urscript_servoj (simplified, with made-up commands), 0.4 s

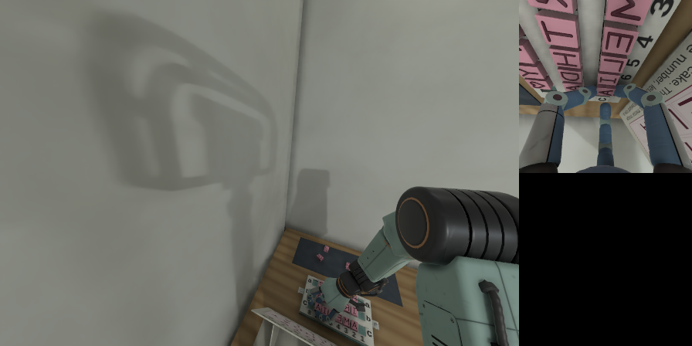R joints 18 30 122 61 33 158, 404 -27 38, 17 40 -90, -64 74 21, 26, tips 0 -22 147, 19 11 147, -16 9 145. Torso joints 261. Base. Camera 65 203 742, 90 -7 -44, -7 -100 0
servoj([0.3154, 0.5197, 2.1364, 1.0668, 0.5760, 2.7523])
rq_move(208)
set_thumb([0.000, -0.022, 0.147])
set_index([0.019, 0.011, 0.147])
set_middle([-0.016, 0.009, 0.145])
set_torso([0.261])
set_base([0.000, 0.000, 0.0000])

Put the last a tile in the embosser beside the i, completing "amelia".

servoj([0.3154, 0.5257, 2.1354, 1.0741, 0.5730, 2.7447])
rq_move(210)
set_thumb([0.000, -0.022, 0.146])
set_index([0.019, 0.012, 0.147])
